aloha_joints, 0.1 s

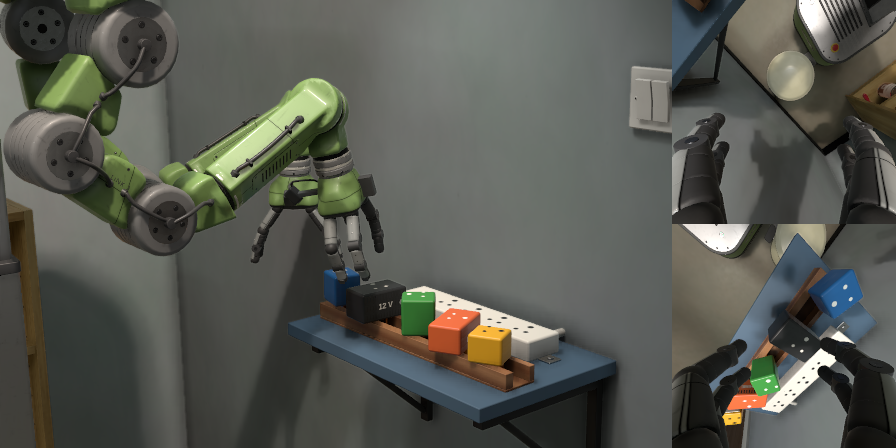R joints -6 -39 78 81 128 133 93, 454 -171 130, 25 -3 -97, 70 69 16, 81, tips 18 -49 147, 18 48 147, -18 48 147, -18 -49 147. L joints -9 8 24 87 105 165 77, 501 131 62, 0 0 -100, -80 60 0, 126, tips 18 74 147, 18 -74 147, -18 -74 147, -18 74 147. Torso joints 707. Base. Camera -418 -1612 614, 48 84 -25, 86 -50 -2
[-0.157, 0.131, 0.412, 1.523, 1.828, 2.881, 1.344, 1.00, 0.018, 0.074, 0.147, 0.018, -0.074, 0.147, -0.018, -0.074, 0.147, -0.018, 0.074, 0.147, -0.111, -0.687, 1.364, 1.410, 2.230, 2.315, 1.617, 0.64, 0.018, -0.049, 0.147, 0.018, 0.048, 0.147, -0.018, 0.048, 0.147, -0.018, -0.049, 0.147, 0.707, 0.000, 0.000, 0.000]

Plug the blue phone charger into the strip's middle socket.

[-0.157, 0.131, 0.411, 1.523, 1.829, 2.881, 1.344, 1.00, 0.018, 0.074, 0.147, 0.018, -0.074, 0.147, -0.018, -0.074, 0.147, -0.018, 0.074, 0.147, -0.187, -0.696, 1.352, 1.428, 2.234, 2.266, 1.553, 0.65, 0.018, -0.049, 0.147, 0.018, 0.049, 0.147, -0.018, 0.049, 0.147, -0.018, -0.049, 0.147, 0.707, 0.000, 0.000, 0.000]
